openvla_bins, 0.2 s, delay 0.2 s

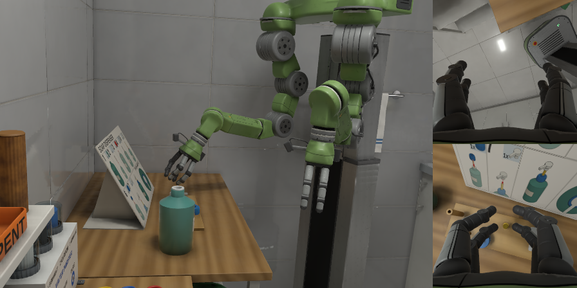R -154 119 1423, -56 83 -8, -41 -20 89, 27, tips 19 -22 146, 18 22 147, -18 21 147, -18 -21 147. L 244 137 1014, -12 98 16, 25 -12 96, 126, tips 18 74 147, 18 -74 147, -18 -74 147, -18 74 147. Base. Camera 1308, 5 -98 -20

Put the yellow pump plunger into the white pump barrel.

127 134 129 128 128 128 28 128 127 127 128 127 126 128 127 126 128 129 126 128 128 128 128 128 128 255 128 128 128 128 128 128 128 128 128 128 128 128 128 128 128
